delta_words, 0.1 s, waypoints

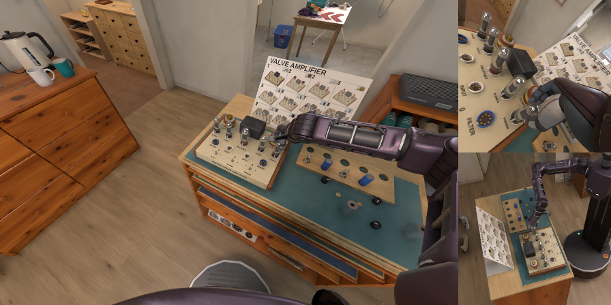R 181 477 410, 0 100 1, 1 -1 100, 22, tips 13 21 104, 20 55 105, 5 56 105, -9 36 48, -18 35 43. Base. Head 5 52. Camera 607, 0 79 62, 100 0 0

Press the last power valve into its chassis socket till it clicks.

R down 14 near 1 close 15t503526491i499489496m500488495r500499500l501499500 B500501500 E498500
